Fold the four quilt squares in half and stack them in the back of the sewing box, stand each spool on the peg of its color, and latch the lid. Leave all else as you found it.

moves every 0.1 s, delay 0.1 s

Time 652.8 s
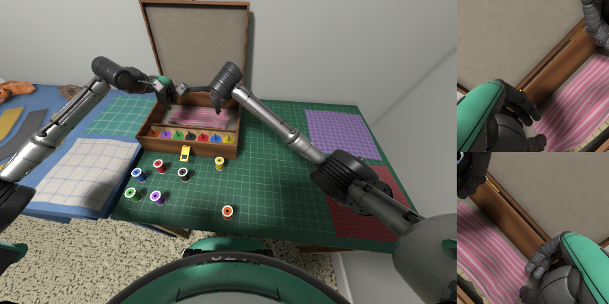C556 R490593362499599514485486598018t515530624i521564625m504563625r487564622l473566609e561577284 L448593367504599514467515407019t515470625i521436625m504436625r487436622l472435610e394568267 E500548

R500490505 L501490505
R501492504 L501491505
R501493504 L500493504
R500495503 L500495503
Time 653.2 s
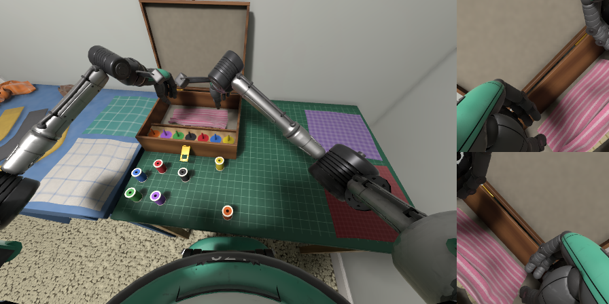C556 R490590364499599514485486598018t515530624i521564625m504563625r487564622l473566609e560575286 L448589369504599513467514407019t515470625i521436625m504436625r487436622l472435610e395567270 E500548

hold
R500499500
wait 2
Rt505502500i500504501m500501500
Rt527513497i502526501m500512504r500506501l500501500
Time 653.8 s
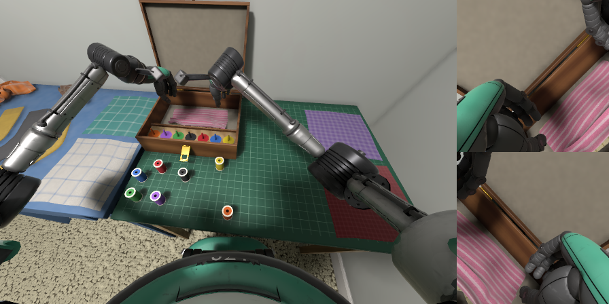C556 R490589364499599514485486598018t516530624i521565626m504563625r487564622l473566609e559575286 L448588369504599514467514407019t515470625i521436625m504436625r487436622l472435610e396567270 E500548

Rt546531485i504555491m500544504r499521503l496511500
Rt545548469i505562480m500571490r497550497l491530495
Rt521555458i504550472m501567479r495569478l489544485
Rt494546463m501540479r497552477l491539481
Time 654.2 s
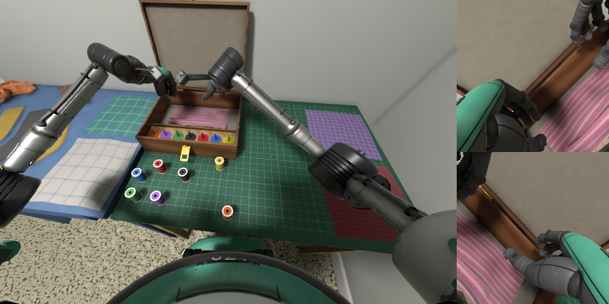C556 R490589364499599514485486598039t570577596i526631609m504632620r484615619l464595605e559575286 L448588369504599514467514407019t515470625i521436625m504436625r487436622l472435610e396567270 E500548

Rt489525479i501511489m501516488l496527481
Rt493508495i499500501m500503497l499511490
Rt499493506i494479518m499479512r500493506l500503497
Rt494479513i490447529m499431515r502456518l501484511
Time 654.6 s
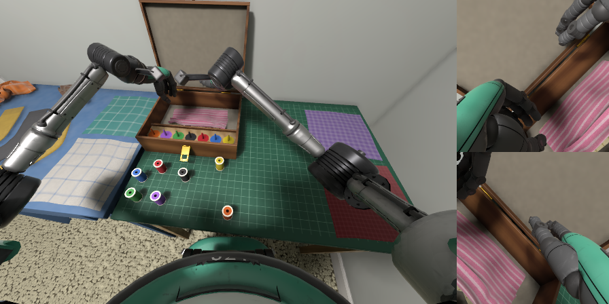C556 R490589364499599514485486598024t559600578i525636605m504642613r483638604l460621587e559575286 L448588369504599514467514407019t515470625i521436625m504436625r487436622l472435610e396567270 E500548

Rt483465511i493420522m501405482r505413500l510442513
Rt470457501i497430507m503425454r506414462l516422484
Rt472464495r505449447l513441462
Rt480476492i500486497m501493480l510477462
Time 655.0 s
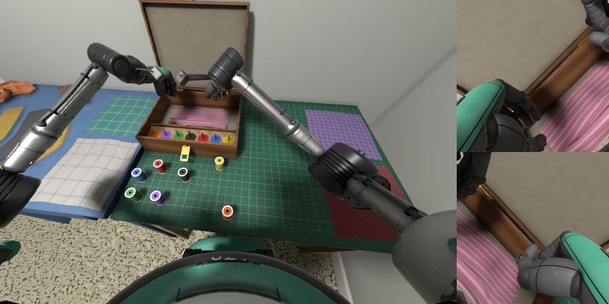C556 R490589364499599514485486598000t532556586i517553626m506545582r489541579l474541578e559575286 L448588369504599514467514407019t515470625i521436625m504436625r487436622l472435610e396567270 E500548

Rt492491496i500496499m500498493l504497485
Rt497498498i500497499m500500496r500500496l501500494
R501500502499501500500t498498499
R501501505
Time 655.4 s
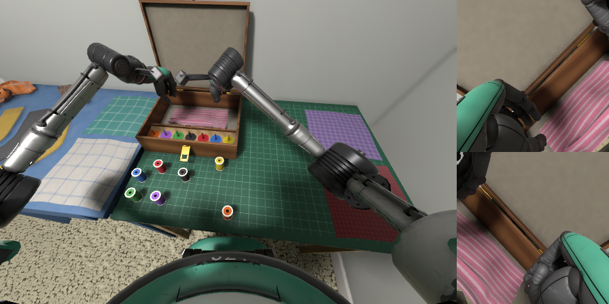C556 R491589365499599514485486598000t523546582i517548625m506544575r490540566l477539561e559575286 L448588369504599514467514407019t515470625i521436625m504436625r487436622l472435610e396567270 E500548

R502502508t498499498
R503503512500501501500
R503505515499501501500
R503506517499501500500
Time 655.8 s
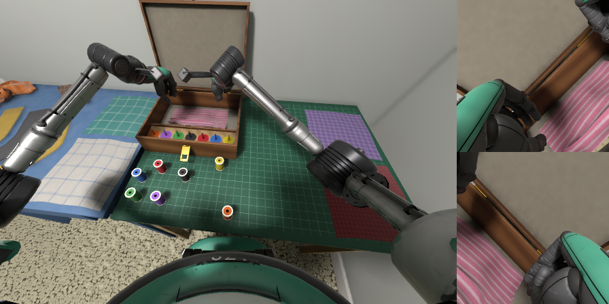C556 R492591370498599513486487598000t521544580i517548625m506544575r490540566l477539560e558574287 L448588369504599514467514407019t515470625i521436625m504436625r487436622l472435610e396567270 E500548

R504508517499502500500
R504509516
R503510514500502501500
R503510513500502501500
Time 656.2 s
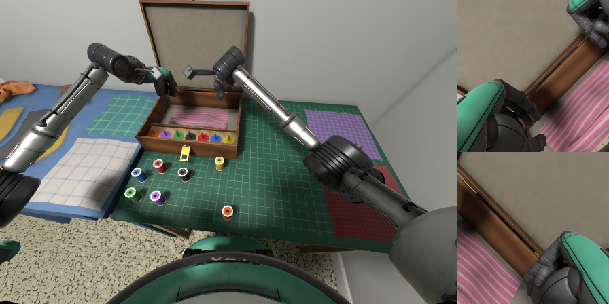C556 R493595377498599511489489599000t521544580i517548625m506544575r490540566l477539560e555572289 L448588369504599514467514407019t515470625i521436625m504436625r487436622l472435610e396567270 E500548

R502511511499502500500
R502512509499502500500
R501513507
R501514505
